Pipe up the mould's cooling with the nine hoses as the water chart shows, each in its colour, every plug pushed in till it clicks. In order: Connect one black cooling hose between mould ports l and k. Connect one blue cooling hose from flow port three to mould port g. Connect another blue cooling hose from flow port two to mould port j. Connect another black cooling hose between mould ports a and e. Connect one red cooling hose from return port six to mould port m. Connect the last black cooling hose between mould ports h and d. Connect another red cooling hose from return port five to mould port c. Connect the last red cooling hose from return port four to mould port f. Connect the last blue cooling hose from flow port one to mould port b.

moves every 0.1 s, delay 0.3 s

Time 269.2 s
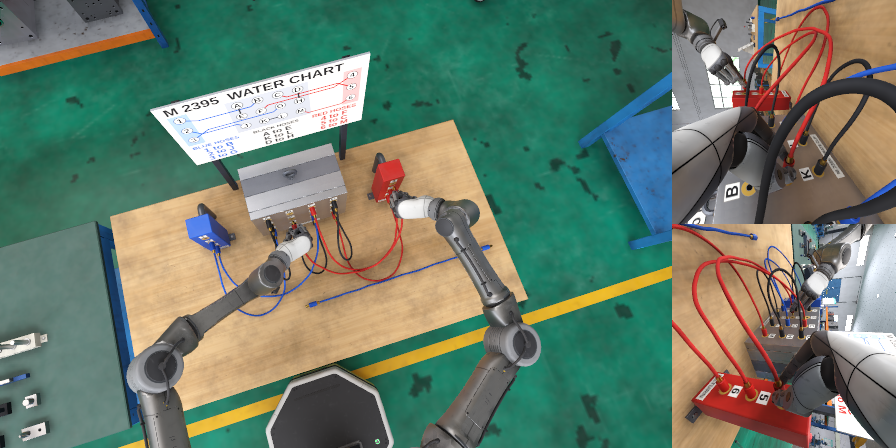C576 R550793345477566572404499470002t516538634i520564636m507549567r489547560e610755235 L470807320478566572404500471003t516463634i517437636m507451567r489453560e400735222

R502499503t508521492 L498502501500499500500
R501498503t509522492i501476489 L498501502
R499498503t509523491i502477490 L499500502
R498498502t509523491i504479491 L499499502
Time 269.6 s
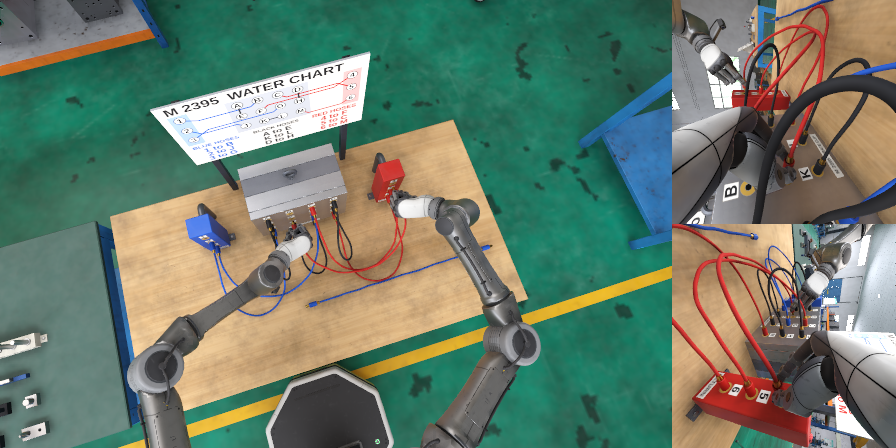C576 R550793346478566572405500470002t516538634i521563636m507548567r489547560e609754236 L470808321478566572404500471003t516463634i517437636m507451567r489453560e400735222

R498499501t509523492i504478491 L498498502
R498499501t509522492i503477490 L498498501
R498498502t509526490i505473488 L498498501
R497498502t510530487i504468484 L498499502
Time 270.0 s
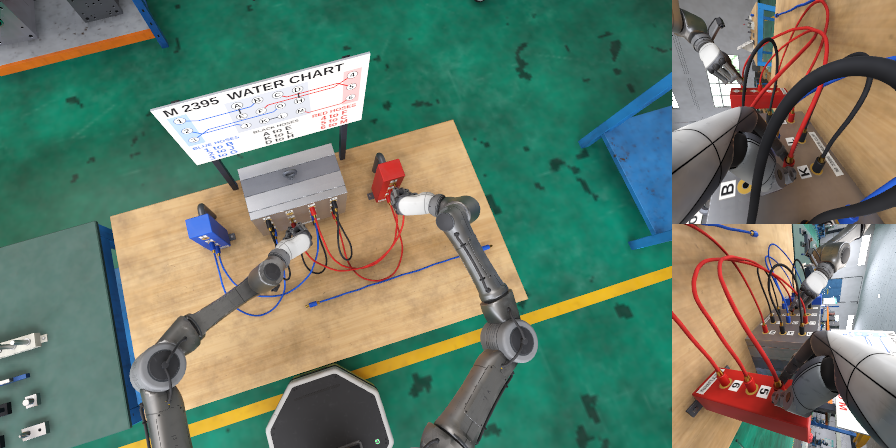C576 R550793347478566571405500470002t516538634i518563636m507548567r489547560e608754237 L469808322478566572405500470003t516463634i517437636m507451567r489453560e401736222

R497498502t510534484i503463479 L498499502
R497498504t511538481i507461478 L497499502
R497498505t511542478i509458475 L497499502t505476491i504525489
R499499499t511543476i510456473 L499500499t506471488i506530486
